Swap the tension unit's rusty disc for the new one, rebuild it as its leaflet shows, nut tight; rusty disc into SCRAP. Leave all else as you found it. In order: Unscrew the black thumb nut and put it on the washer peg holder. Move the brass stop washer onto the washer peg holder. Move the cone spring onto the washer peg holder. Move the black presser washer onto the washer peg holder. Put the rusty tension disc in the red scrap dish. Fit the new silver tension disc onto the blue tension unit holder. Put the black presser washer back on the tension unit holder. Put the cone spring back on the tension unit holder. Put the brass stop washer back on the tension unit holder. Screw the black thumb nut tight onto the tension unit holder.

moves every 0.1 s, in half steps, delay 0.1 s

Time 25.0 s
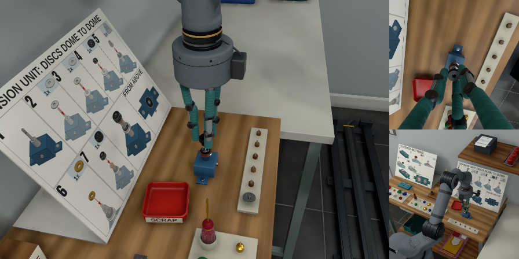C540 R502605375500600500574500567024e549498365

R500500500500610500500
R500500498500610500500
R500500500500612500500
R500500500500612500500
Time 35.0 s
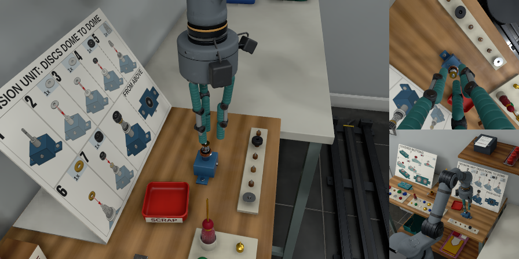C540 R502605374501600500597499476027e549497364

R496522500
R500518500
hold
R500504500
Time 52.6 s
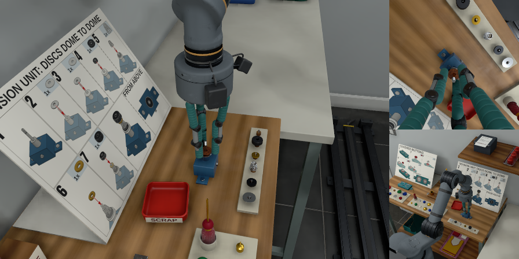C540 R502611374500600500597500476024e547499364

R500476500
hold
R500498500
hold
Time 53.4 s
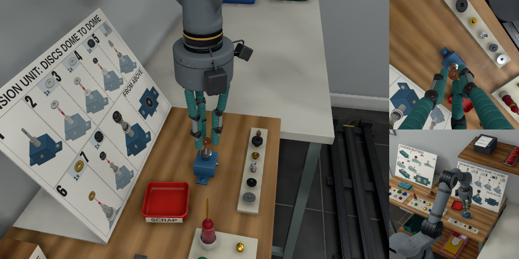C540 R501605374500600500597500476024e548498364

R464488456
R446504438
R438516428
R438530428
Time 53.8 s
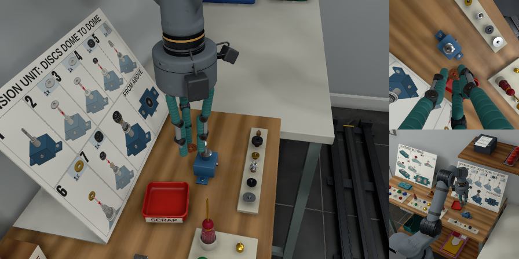C540 R491604362501600500597499476024e542502355

R444542434
R460548454
R476546474
R490528492
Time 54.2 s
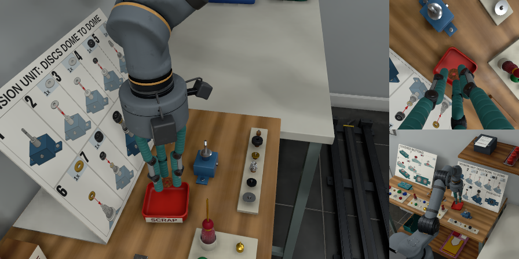C540 R482614351501600500597499476024e533511348

hold
hold
R502500500
hold
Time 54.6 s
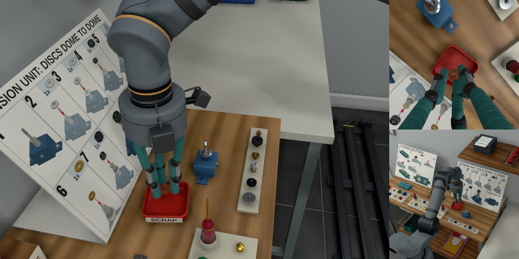C540 R482615351500600500597500476024e533512348

R500504500
R500518500
R498534500
R498538500
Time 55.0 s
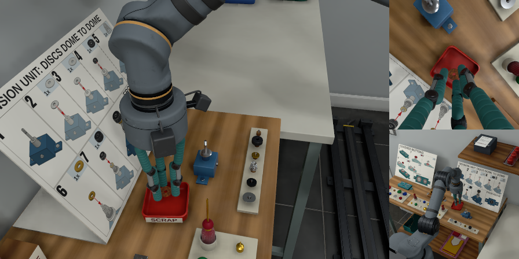C540 R482618351500600500597500476024e532513348

R500532500
R502522500
R500514500
hold
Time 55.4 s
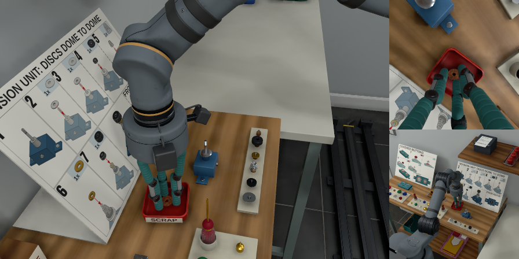C540 R482624351500600500597500476024e530516349

hold
hold
R500500500500500500510
R500500500500500500507
hold
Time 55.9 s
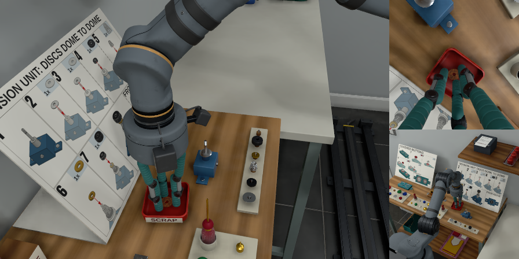C540 R482624351500600500597500476026e530517349

hold
R500500500
R500490500
R500480500
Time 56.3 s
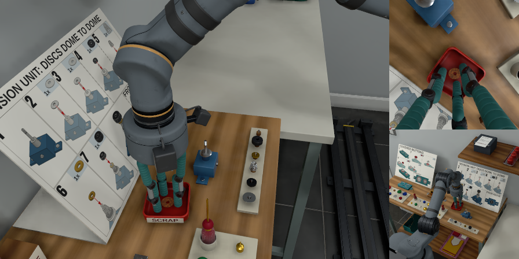C540 R482624351500600500597500476031e530517349

R500470500
R504468500500500500504
R524472500
R548478500
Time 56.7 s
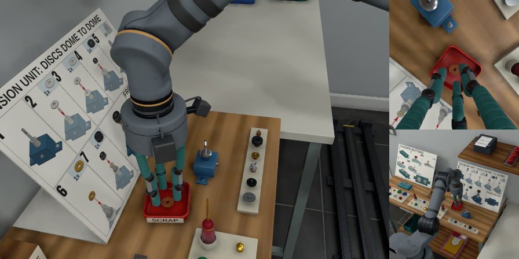C540 R482618351499600500597501476033e533511349

R570484498
R584490498
R588494498
R588498500
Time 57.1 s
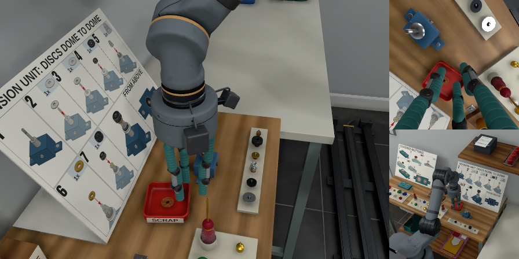C540 R496615351499600500597501476035e541502349

R590502500
R586506498
R570510498
R550516500
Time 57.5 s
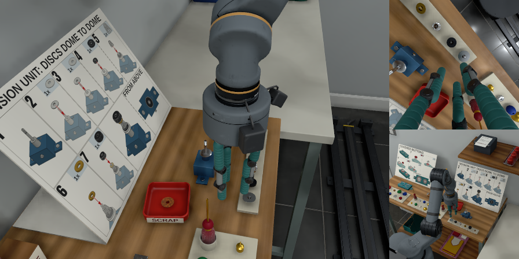C540 R515615350499600500597501476035e550493350

R526522500
R508526500
R500524500
R500516500
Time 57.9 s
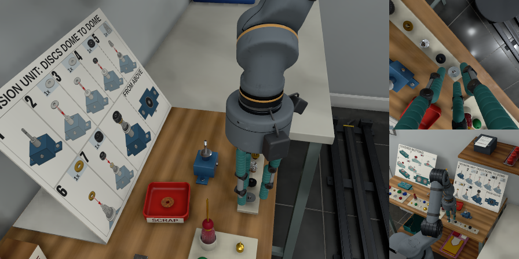C540 R521620350500600500597500477035e549495351

R500508500
R500502500
hold
hold
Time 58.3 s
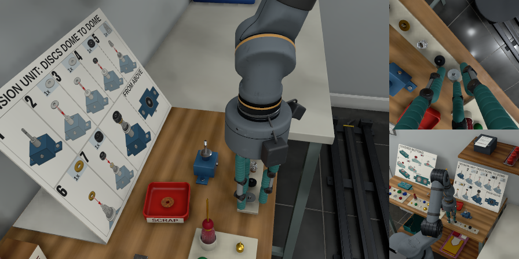C540 R521622350500600500597500476035e549495351

R500500500500500500482
hold
hold
hold
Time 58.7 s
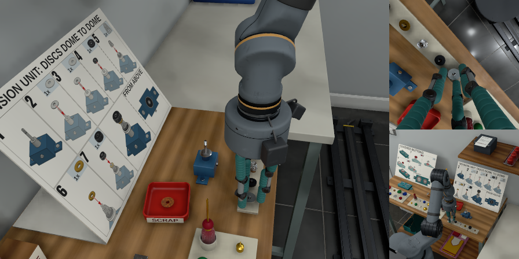C540 R521622350500600500597500476025e549495351

hold
hold
R500496500
R500480500500500500490
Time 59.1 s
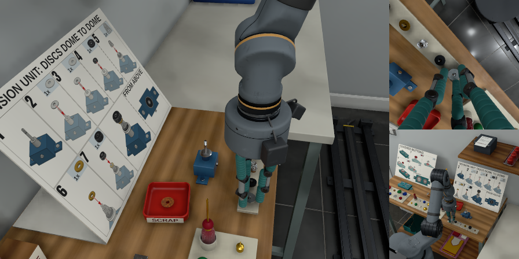C540 R521621350500600500597500476024e549495351

R500464500
R496452506
R486446516
R472448534
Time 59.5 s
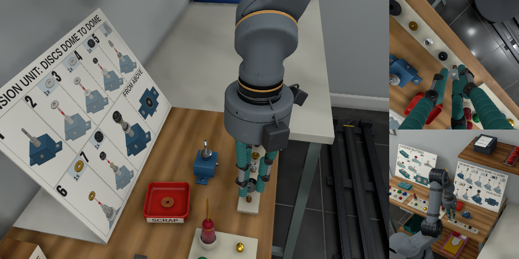C540 R520612352499600500597501476023e555490352

R460452548
R452462558
R450472562
R446480564
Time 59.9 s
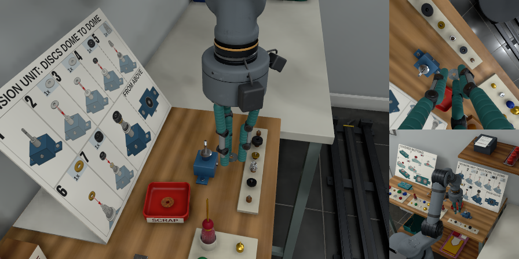C540 R511603364500600499597500476023e555491358

R448488562
R460500548
R474510530
R488514514
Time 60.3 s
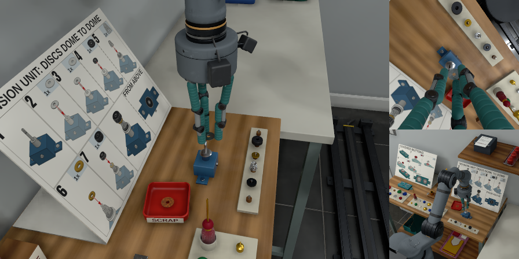C540 R502602374500600499597499476023e550496363

R496516504
R500518500
R500518498
R500510500
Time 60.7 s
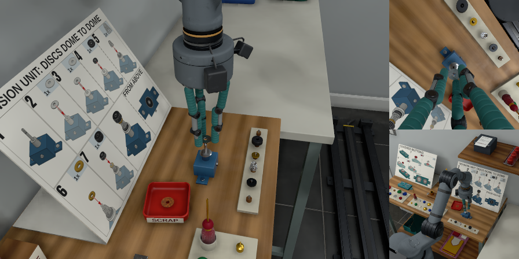C540 R502606375500600500597500476023e549497364

hold
R500500500
hold
R500504500
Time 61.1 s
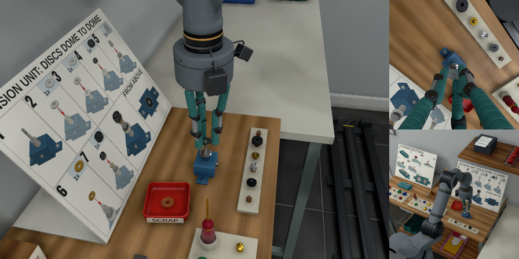C540 R501606375500600500597500476023e548498364

R500518500
R500534500
R500534500
R500524500
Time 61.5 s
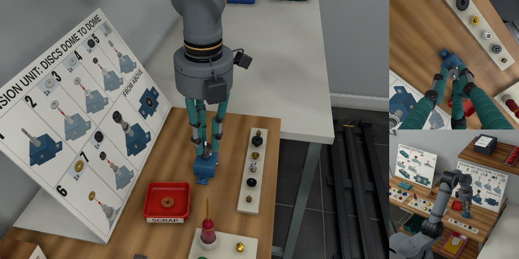C540 R501612375500600500597500476023e546501365

R500512500
hold
hold
R500502500500500500510
hold
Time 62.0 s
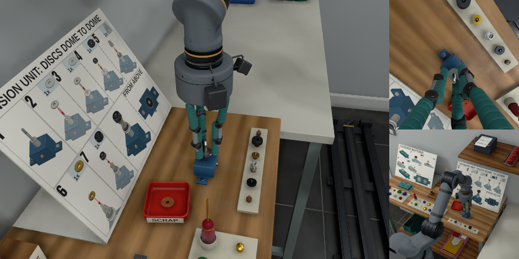C540 R502613375500600500597500476023e545501365

hold
hold
hold
hold
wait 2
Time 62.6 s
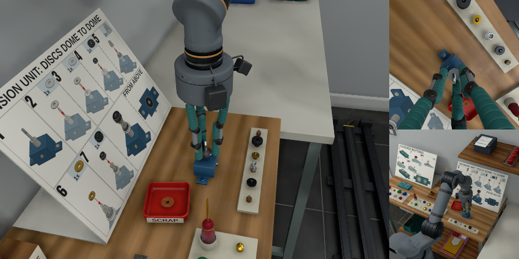C540 R501614375500600500597500476033e545501365

R500490500
R500476500
R500462500
R500452500
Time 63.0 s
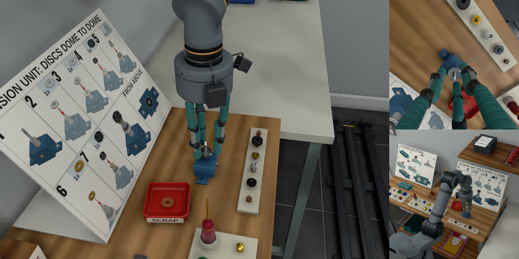C540 R501611375500600500597500476034e546500364

R512458492500500498496
R534476478
R554498464
R568512456
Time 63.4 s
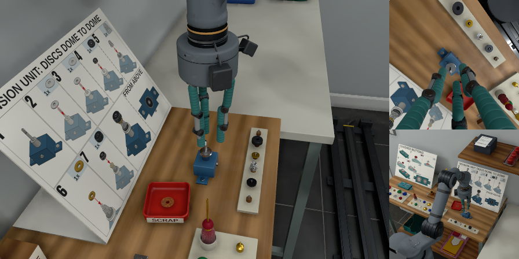C540 R505603372500600500597500476030e551495362

R572528454
R568546456
R552554466
R530552480
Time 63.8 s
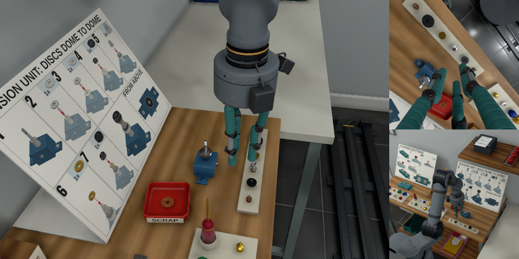C540 R521611362500600500597500476030e556490357

R512544492
R506534498
R502524500
R500516500
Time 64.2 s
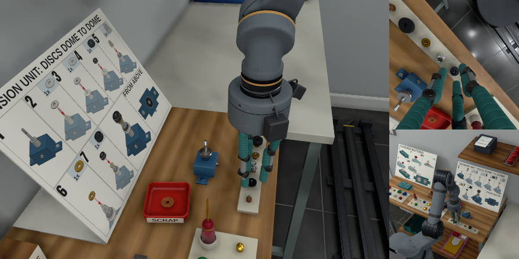C540 R524619360500600500597500476030e552493357

R500510500
hold
R500502500
hold
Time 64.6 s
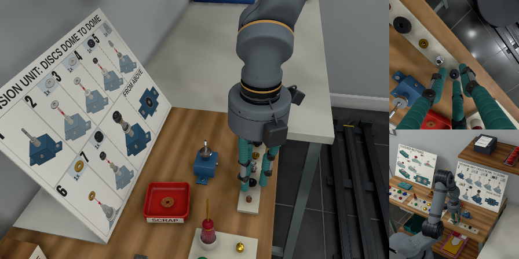C540 R524621360500600500597500476030e550495357

hold
R500500500500500500483
hold
hold
hold
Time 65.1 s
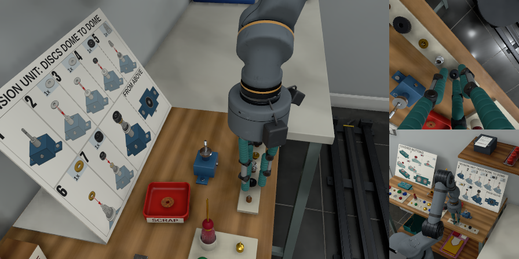C540 R524621360500600500597500476020e550495357

hold
hold
hold
R500500500500500500490
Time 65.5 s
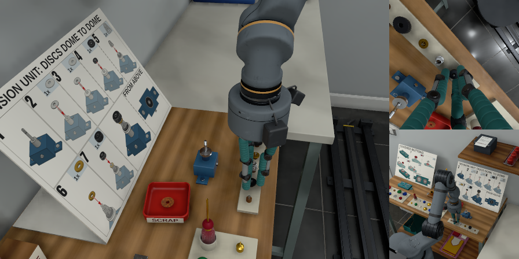C540 R524621360500600500597500476019e550495357

R500488500
R500470500
R496454502
R486442508
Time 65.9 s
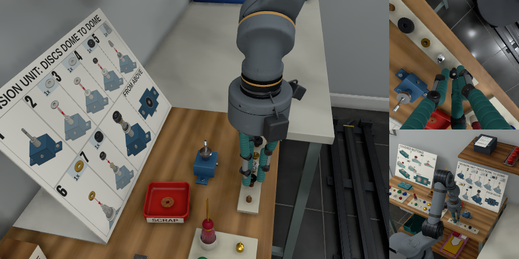C540 R523616360500600500597500476019e554492357

R468440520
R446442534
R430452546
R420466552
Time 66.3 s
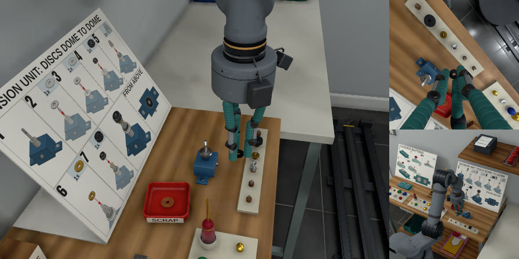C540 R513603367501600500597499476019e556490360

R428484546
R448502532
R472512518
R490516508
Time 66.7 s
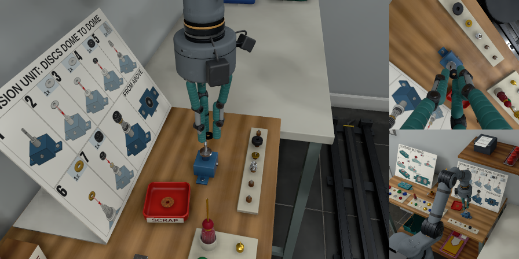C540 R502602374501600500597499476019e549496363

R496518502
R500518500
R500524500
R500532500
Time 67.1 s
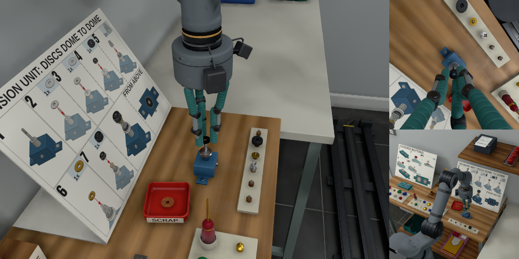C540 R501607375500600500597500476019e548498364

R500534500
R500526500
R500516500
hold
